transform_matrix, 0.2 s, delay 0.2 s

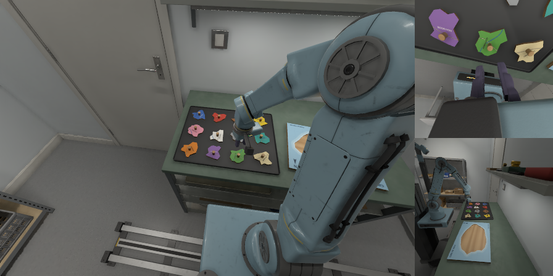R 398 114 118, 0 0 -100, 44 -90 0, 23. Base. Camera 15 194 637, 60 8 -79, 13 -99 0
matrix: 0.896 0.445 -0.003 0.398 0.445 -0.896 0.004 0.114 -0.001 -0.005 -1.000 0.118; gripper: 0.023
base: 0.000 0.000 0.000

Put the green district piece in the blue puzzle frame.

matrix: 0.889 0.459 -0.002 0.398 0.459 -0.889 0.004 0.106 -0.001 -0.004 -1.000 0.066
